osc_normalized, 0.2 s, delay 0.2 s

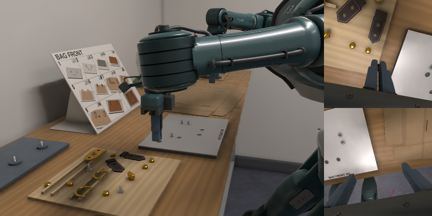R 331 -270 166, 0 0 -100, 0 -100 0, 92. L 425 114 72, 0 1 -100, -1 -100 -1, 5. Base. Camera 186 831 371, 29 -92 -28, -95 -30 -1

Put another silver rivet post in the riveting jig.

[0.000, 0.000, 0.000, 0.000, 0.000, 0.000, -0.67, -0.036, -0.290, -0.001, 0.000, 0.000, 0.000, 0.99, 0.000, 0.000, 0.000]
